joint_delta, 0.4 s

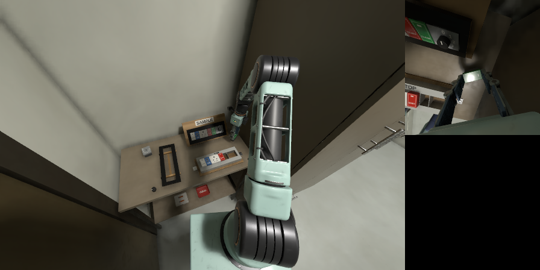R joints 13 51 1 86 -1 43 -59, 581 -121 54, 0 0 -100, 74 -68 0, 49. Torso joints 371. Base. Camera -1 130 725, 66 -4 -75, -7 -100 0

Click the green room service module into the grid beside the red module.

R507400525596477505393491 B500500500
